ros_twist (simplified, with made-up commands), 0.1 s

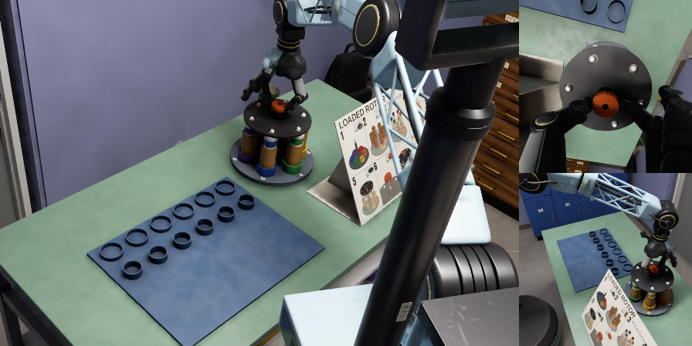R 950 0 1065, -1 0 -100, 75 66 0, 35, tips 0 -30 175, 30 98 176, 0 28 177, -30 99 175. Camera -465 525 2007, 74 -26 -62, -25 -96 10

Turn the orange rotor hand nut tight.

twist: {linear: {x: 0.000, y: -0.001, z: 0.000}, angular: {x: 0.00, y: -0.01, z: -1.66}}
gripper: {position: 0.020}
thumb: {thumb_x: 0.000, thumb_y: 0.000, thumb_z: 0.000}
index: {index_x: 0.000, index_y: 0.000, index_z: 0.000}
middle: {middle_x: 0.000, middle_y: 0.000, middle_z: 0.000}
ring: {ring_x: 0.000, ring_y: 0.000, ring_z: 0.000}
